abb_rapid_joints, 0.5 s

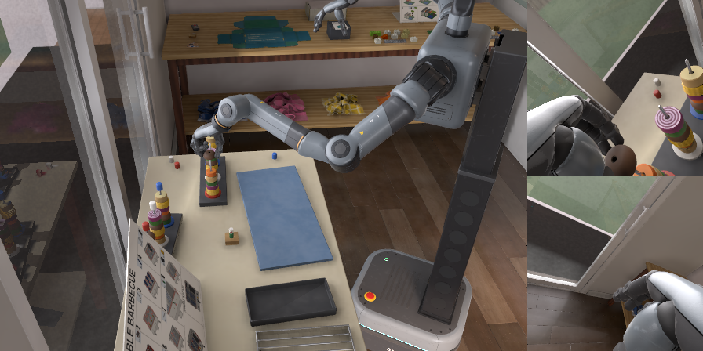R joints 50 92 -32 109 -98 71 -146, 542 -271 393, 0 0 -100, 100 0 0, 96, tips 17 -13 122, 29 106 123, 6 107 125, -18 107 121. L joints 30 46 -15 81 39 -67 21, 683 414 190, 0 0 -100, -99 -11 0, 35, tips 16 -21 123, 26 -72 125, 6 -72 124, -13 -41 61. Torso joints 735. Base. Camera -119 1554 1121, 38 -71 -60, -89 -46 -1
T_ROB_R: MoveAbsJ [49.9,91.9,-31.7,109.2,-98.2,71.3,-145.7], vmax, fine, tool0;
T_ROB_R: g_MoveTo 96.0;
T_ROB_R: Set_thumb [16.8,-12.7,121.9];
T_ROB_R: Set_index [29.1,106.0,123.5];
T_ROB_R: Set_middle [5.6,107.0,124.6];
T_ROB_R: Set_ring [-18.0,106.8,121.1];
T_ROB_L: MoveAbsJ [29.8,46.4,-14.9,81.5,38.5,-66.8,20.5], vmax, fine, tool0;
T_ROB_L: g_MoveTo 34.8;
T_ROB_L: Set_thumb [16.1,-20.7,123.3];
T_ROB_L: Set_index [25.8,-72.1,125.0];
T_ROB_L: Set_middle [5.6,-71.9,124.4];
T_ROB_L: Set_ring [-13.3,-41.3,60.9];
Set_torso [735.2];
Set_base [0.0,0.0,0.0];

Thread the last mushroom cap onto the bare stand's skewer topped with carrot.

T_ROB_R: MoveAbsJ [50.1,91.7,-31.8,109.0,-98.4,71.5,-145.7], vmax, fine, tool0;
T_ROB_L: MoveAbsJ [29.4,45.9,-15.3,80.7,38.1,-65.6,20.4], vmax, fine, tool0;
T_ROB_L: g_MoveTo 19.6;
T_ROB_L: Set_thumb [16.2,-24.0,122.7];
T_ROB_L: Set_index [25.8,-70.4,124.7];
T_ROB_L: Set_middle [5.6,-70.2,123.9];
T_ROB_L: Set_ring [-13.3,-41.3,60.8];
Set_base [0.2,0.0,0.0];
